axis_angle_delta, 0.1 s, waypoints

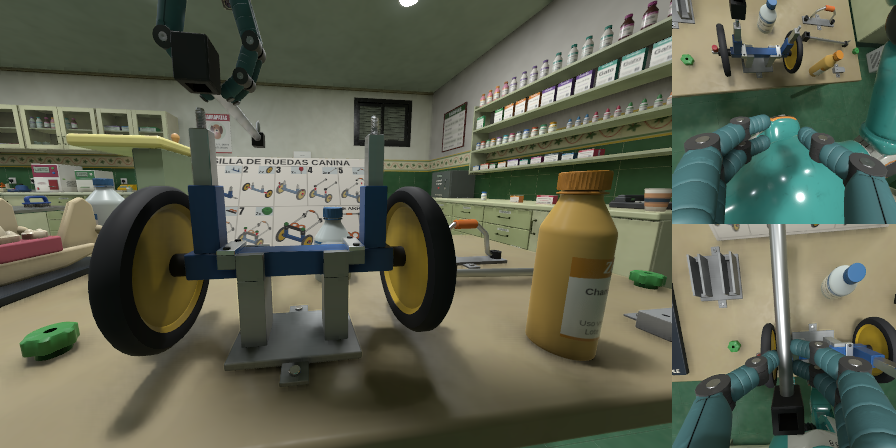R 487 81 1192, 18 1 -98, -2 -100 -1, 8, tips 0 -12 145, 12 13 146, -12 13 146. L 182 81 1335, 33 -39 -86, -22 -92 33, 26, tips 0 22 145, 12 -21 146, -12 -21 146. Base. Head -8 9. Camera 199 -13 1076, 98 -14 -15, -14 -99 0

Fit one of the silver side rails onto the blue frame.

right position: 0.1 -0.1 -1.3; rotation: -0.15 0.99 0.05 0.3; gripper: 0.0; thumb: 0.0 2.2 -1.1; index: 0.0 -2.0 -0.9; middle: 0.0 -1.9 -0.9
left position: -0.1 0.0 0.0; rotation: 0.83 0.01 0.56 0.2; gripper: 2.7; thumb: 0.0 0.0 0.0; index: 0.0 0.0 0.0; middle: 0.0 0.0 0.0
base: 0.0 0.0 0.0
